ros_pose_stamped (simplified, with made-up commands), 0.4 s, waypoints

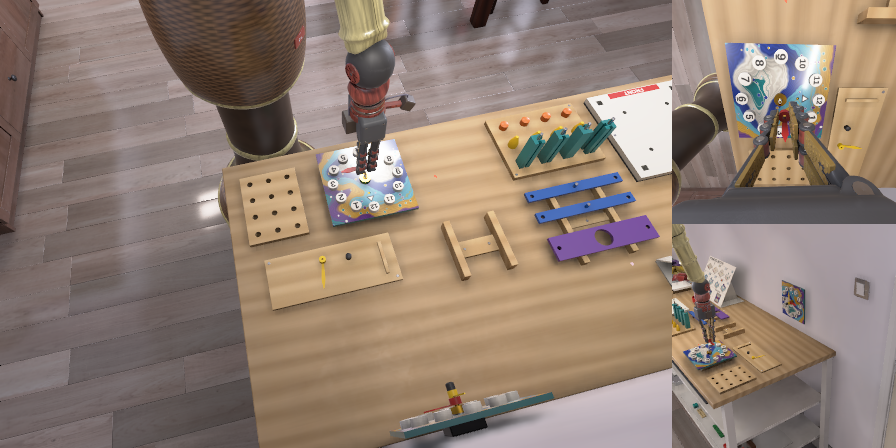R 472 -282 116, 0 -1 -100, 59 -81 1, 16. Base. Camera 617 -806 884, -18 41 -89, 94 34 -3
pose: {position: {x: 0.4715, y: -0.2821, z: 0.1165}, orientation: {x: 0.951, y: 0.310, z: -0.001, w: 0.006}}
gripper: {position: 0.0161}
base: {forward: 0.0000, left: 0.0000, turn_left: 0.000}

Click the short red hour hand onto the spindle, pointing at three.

pose: {position: {x: 0.4736, y: -0.2735, z: 0.0986}, orientation: {x: 0.958, y: 0.285, z: 0.000, w: 0.001}}
gripper: {position: 0.0078}
base: {forward: -0.0001, left: -0.0001, turn_left: 0.000}
